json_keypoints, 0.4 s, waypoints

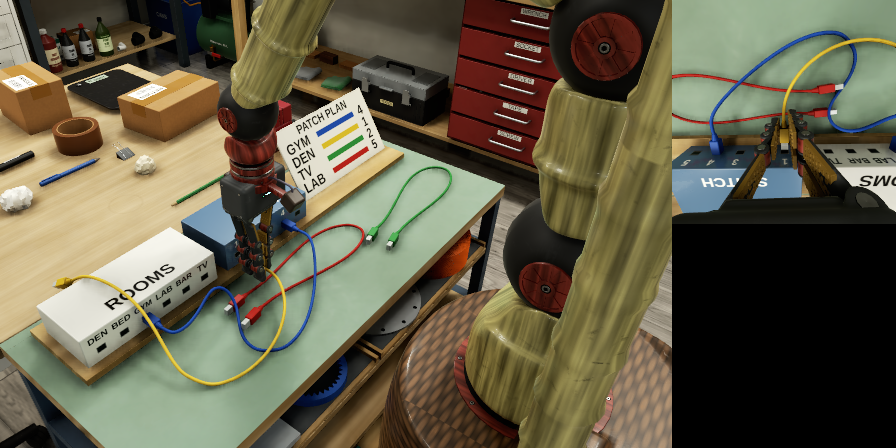R 490 -7 43, 3 0 -100, -1 100 0, 13. Base. Camera -49 496 670, 48 -64 -60, -79 -61 0
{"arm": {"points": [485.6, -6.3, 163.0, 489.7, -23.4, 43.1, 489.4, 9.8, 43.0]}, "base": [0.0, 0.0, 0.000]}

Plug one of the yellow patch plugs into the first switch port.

{"arm": {"points": [499.5, -6.5, 160.2, 503.6, -17.0, 40.3, 503.4, 3.0, 40.2]}}
